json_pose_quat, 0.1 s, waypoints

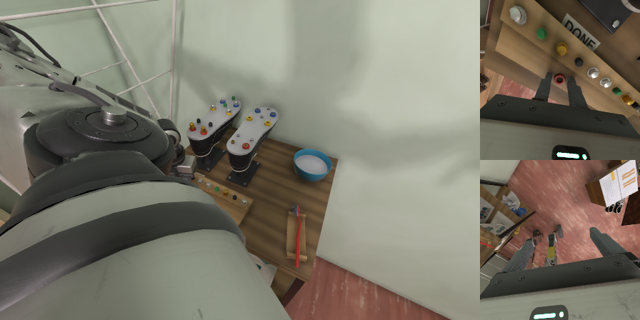R 379 -270 263, 0 0 -100, 0 -100 0, 110. L 139 506 26, 0 0 -100, 78 -63 0, 31. Base. Head 58 44. Camera 84 69 529, 38 61 -69, 85 -53 0
{"right": {"position": [0.379, -0.270, 0.263], "rotation": [0.000, -1.000, 0.000, 0.000], "gripper": 0.110}, "left": {"position": [0.139, 0.506, 0.026], "rotation": [0.001, 0.902, 0.431, 0.000], "gripper": 0.031}, "base": [0.000, 0.000, 0.000], "head": [1.010, 0.768]}

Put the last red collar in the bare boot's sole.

{"right": {"position": [0.380, -0.269, 0.262]}, "left": {"rotation": [0.001, 0.902, 0.431, -0.001]}, "base": [0.000, 0.000, 0.001], "head": [1.021, 0.762]}
